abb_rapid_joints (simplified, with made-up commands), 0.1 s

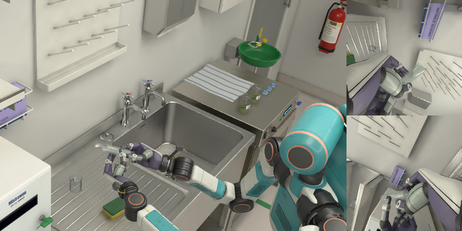R joints 2 19 8 125 -17 -34 133, 540 -326 420, 89 36 27, 39 -92 -6, 24, tips 16 24 122, 24 63 123, 6 63 123, -7 28 64, -17 31 57. L joints 69 -2 -75 59 -20 21 -131, 575 -306 435, -19 -82 54, -59 53 60, 22, tips 16 -27 122, 24 -64 123, 7 -64 124, -8 -29 71, -16 -30 61. Torso joints 606. Camera 812 1020 1511, -25 -79 -55, -97 21 13
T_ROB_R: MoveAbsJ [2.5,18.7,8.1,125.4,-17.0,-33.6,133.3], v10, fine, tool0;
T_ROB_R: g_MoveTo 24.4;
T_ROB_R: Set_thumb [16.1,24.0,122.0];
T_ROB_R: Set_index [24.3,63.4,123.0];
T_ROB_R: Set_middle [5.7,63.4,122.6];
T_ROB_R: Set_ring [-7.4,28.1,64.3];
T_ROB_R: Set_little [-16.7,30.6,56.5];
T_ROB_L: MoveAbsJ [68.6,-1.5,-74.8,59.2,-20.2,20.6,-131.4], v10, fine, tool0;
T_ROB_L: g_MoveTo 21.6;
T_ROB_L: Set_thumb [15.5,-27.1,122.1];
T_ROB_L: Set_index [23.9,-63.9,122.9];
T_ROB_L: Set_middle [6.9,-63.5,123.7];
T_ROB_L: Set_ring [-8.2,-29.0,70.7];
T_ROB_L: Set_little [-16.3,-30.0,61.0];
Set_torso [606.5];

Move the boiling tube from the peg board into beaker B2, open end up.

T_ROB_R: MoveAbsJ [2.3,21.7,8.0,127.3,-14.5,-37.3,133.0], v150, fine, tool0;
T_ROB_R: g_MoveTo 39.6;
T_ROB_R: Set_thumb [15.6,16.9,122.0];
T_ROB_R: Set_index [24.3,75.0,123.0];
T_ROB_R: Set_middle [5.7,73.5,122.6];
T_ROB_R: Set_ring [-7.9,28.6,68.9];
T_ROB_R: Set_little [-17.2,30.6,62.0];
T_ROB_L: MoveAbsJ [68.9,-1.7,-74.9,58.6,-21.1,21.1,-132.5], v30, fine, tool0;
T_ROB_L: g_MoveTo 7.0;
T_ROB_L: Set_thumb [17.1,-43.9,116.9];
T_ROB_L: Set_index [22.7,-56.9,122.0];
T_ROB_L: Set_middle [5.7,-54.5,120.6];
T_ROB_L: Set_ring [-8.2,-28.0,66.7];
T_ROB_L: Set_little [-15.9,-29.8,59.6];
